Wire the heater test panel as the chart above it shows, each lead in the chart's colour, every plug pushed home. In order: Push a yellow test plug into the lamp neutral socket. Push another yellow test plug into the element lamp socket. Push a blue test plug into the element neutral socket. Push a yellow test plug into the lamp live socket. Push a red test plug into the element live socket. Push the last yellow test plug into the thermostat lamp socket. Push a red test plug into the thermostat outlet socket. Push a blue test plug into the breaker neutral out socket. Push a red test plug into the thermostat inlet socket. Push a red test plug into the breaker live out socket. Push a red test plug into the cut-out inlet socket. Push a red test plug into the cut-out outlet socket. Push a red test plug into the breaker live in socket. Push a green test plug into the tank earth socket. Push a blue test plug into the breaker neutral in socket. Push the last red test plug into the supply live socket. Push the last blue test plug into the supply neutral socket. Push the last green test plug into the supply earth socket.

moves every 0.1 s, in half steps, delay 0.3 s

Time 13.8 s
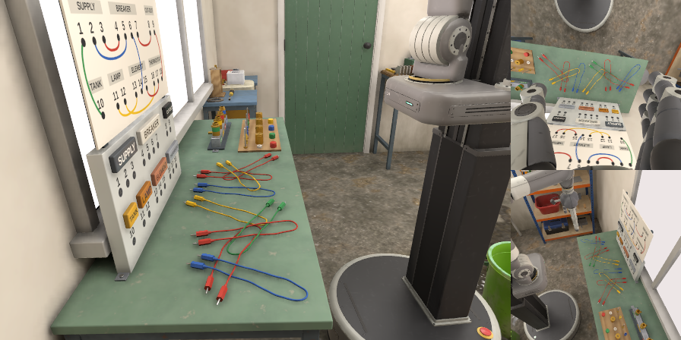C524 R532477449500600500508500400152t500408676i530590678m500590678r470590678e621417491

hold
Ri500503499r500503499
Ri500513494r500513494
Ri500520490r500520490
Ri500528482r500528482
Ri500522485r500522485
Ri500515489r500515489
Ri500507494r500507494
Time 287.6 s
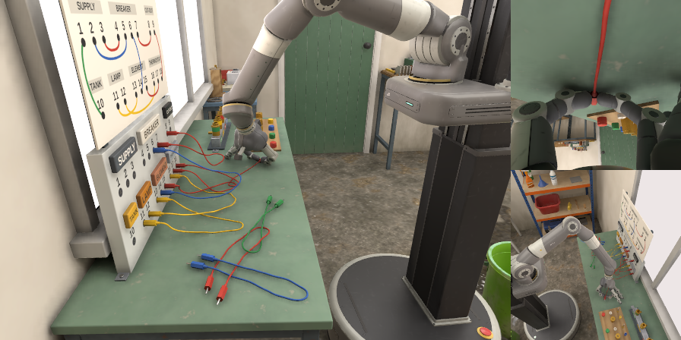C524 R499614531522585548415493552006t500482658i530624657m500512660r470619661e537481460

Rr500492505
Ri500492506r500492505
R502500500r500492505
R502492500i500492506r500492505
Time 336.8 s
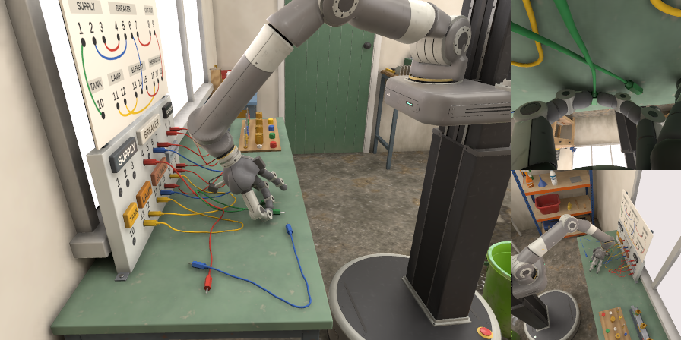C524 R506614443553585500514491599006t500483658i530621660m500512661r470602673e541487448

R520428499t500515490i500492505m500475482r500495502
R526426495498504498500t500512493i500492505m500480487r500493503
R531432487500510498500t500511494i500492505m500482489r500496502
R533450475500522498500t500513492i500492505m500480486r500499500
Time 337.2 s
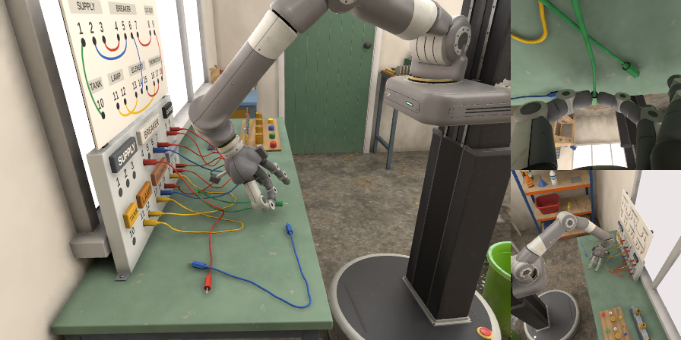C524 R508603442553585499514493599006t500483658i530610668m500512661r470595676e545475448

R534470463498534500500t500515491i500491504m500477484r500502499
R524488449498546500500t500516489i500493503m500474481r500503499
R509496440500554500500t500518488i500495502m500472479r500503499
R483496437500558500500t500516489m500474481
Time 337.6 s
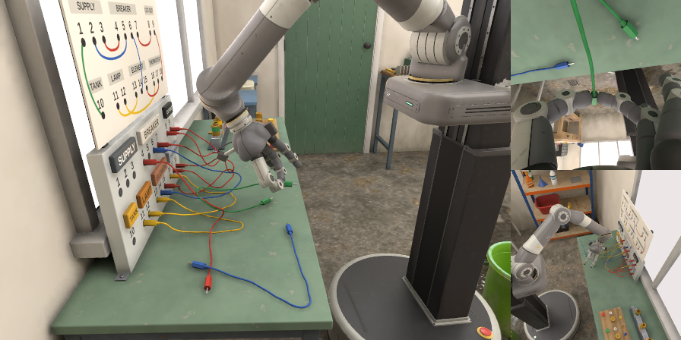C524 R515590438552585492527493596006t500482658i530600674m500511661r470591678e552463449

R459492438498562500500t500518488m500472479
R437488439498562502500t500520486m500469476
R421484440498562502500
R417480438498562502500
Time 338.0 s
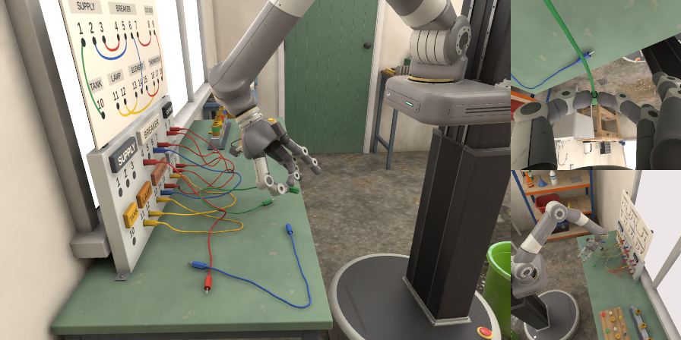C524 R514589424543585471564493577006t500482658i530595676m500511661r470594677e554460450

R417480440498562502500
R420482444500562502500
R428486451500562502500
R438490461500562504500
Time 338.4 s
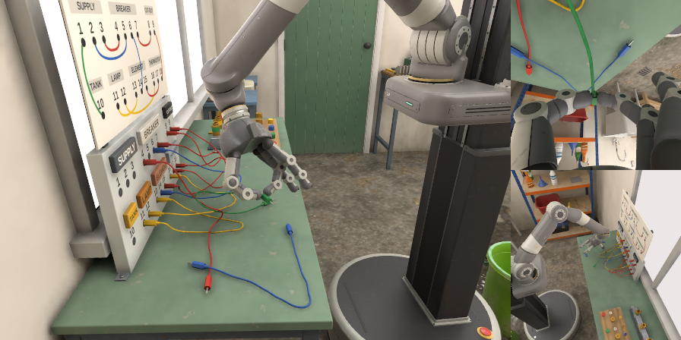C524 R499586412528585456589494544006t500483658i530594676m500512661r470594677e553460451

R447492476500562504500
R457494486500562502500
R462496494500562502500
R466500496502562502500e535490468
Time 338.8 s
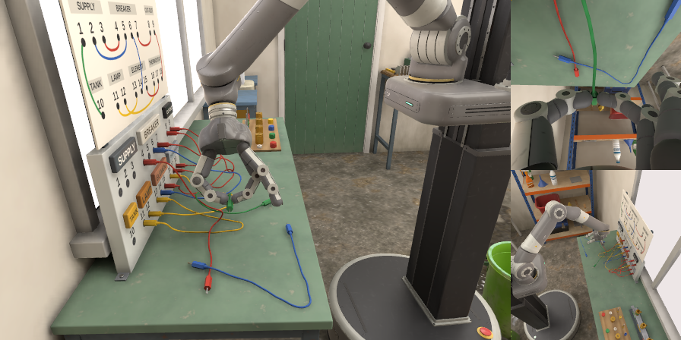C524 R481582400501585448600495492006t500483658i530594676m500512661r470594677e556459447

R468500497502562502500e538496462
R466500496502562502500
R466500498502562502500
R466500496502560502500
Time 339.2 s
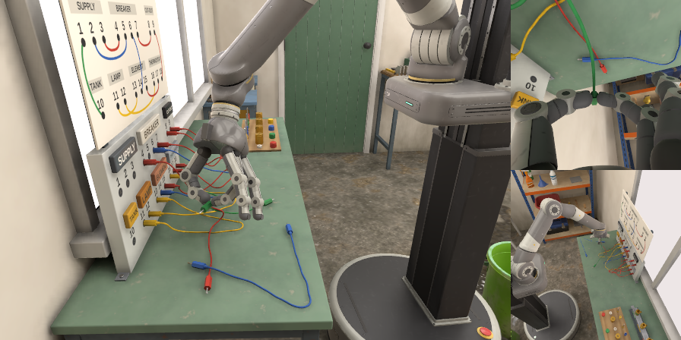C524 R472582399477586454585495447006t500483658i530594676m500512661r470594677e563457440

R468500495502558502500e547540424
R470502497502554502500e558562408
R470502495502548502500e558580408
R470506495502546502500e545588422
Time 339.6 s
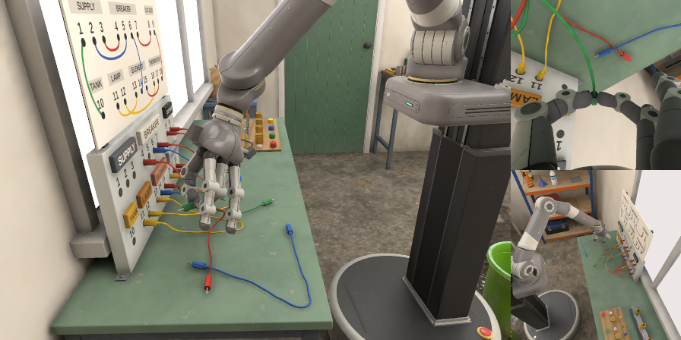C524 R464582399458586470552495415006t500483658i530594676m500512661r470594677e571462428

R468518495502542502500e525588443
R466536496502534502500
R466554498502524502500
R466564500500514500500
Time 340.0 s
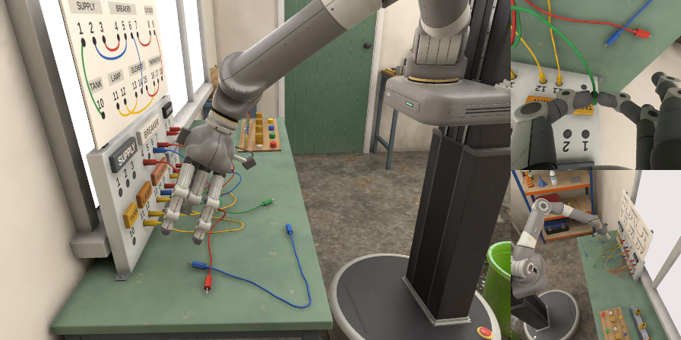C524 R457583398450586488517496402006t500483658i530594676m500512661r470594677e580480412

R466564500
R466554502
R470538501
R476522499
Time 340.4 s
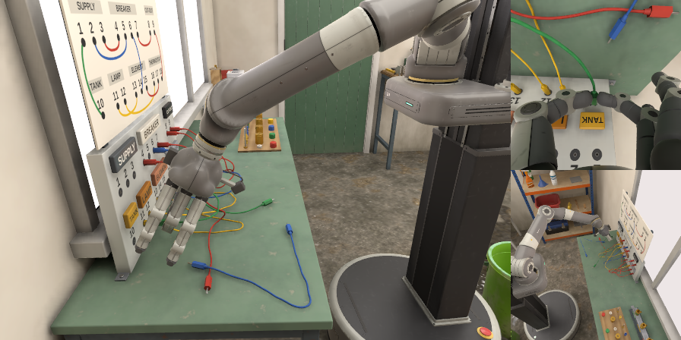C524 R450595398449586497501497400006t500483658i530594676m500512661r470594677e574497410

R484510501500500502500t500519487m500470477
R490502502t500516489i500497501m500475482r500498501
Rt500513492i500494503m500479487r500494502
Rt500510494i500495502m500484490r500495502
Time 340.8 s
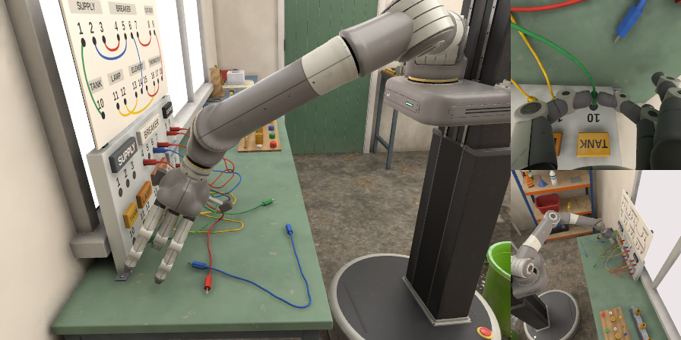C524 R444603398449586497501497400006t500483658i530594676m500512661r470594677e569503412

Ri500499500r500499500
Ri500503499r500503499
R498498500
R494498498
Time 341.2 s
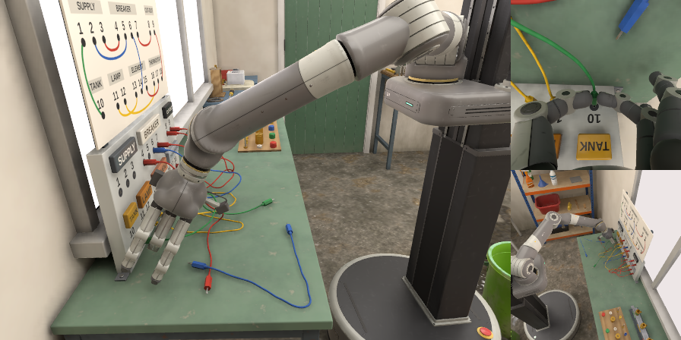C524 R443603399448585497501497400006t500482658i530589678m500511661r470589678e568503412

R492498498498502502500i500502499r500502499
R492498498
R492500500500500500500
R490500500
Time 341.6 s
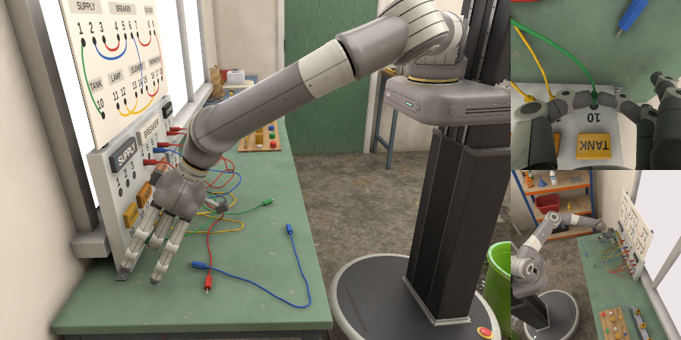C524 R442603398448585497501497400006t500482658i530593677m500511661r470592677e568504412

R490500500
R492498500t500511493m500483489r500501500
R492498500t500513492m500480487
R490498500t500515491m500477484
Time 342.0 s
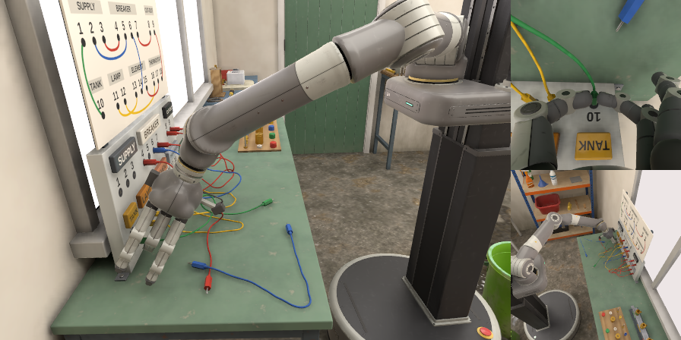C524 R440603398448585497501497400006t500482658i530594676m500512661r470594677e566505413

R490498498t500516490m500474482
R492498498t500518488m500472479
R490498498t500520486m500469476
R488500497t500520487
